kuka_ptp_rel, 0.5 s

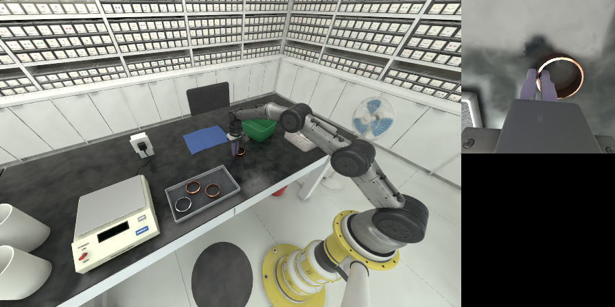R joints -11 59 10 48 0 63 11, 601 120 809, 0 0 -100, 0 -100 0, 6. Camera 71 458 1410, 62 -36 -69, -51 -86 0

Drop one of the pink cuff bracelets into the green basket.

PTP_REL {A1 0.10, A2 -2.41, A3 -1.13, A4 0.30, A5 -0.16, A6 2.76, A7 0.22}
GRIP(0.0)
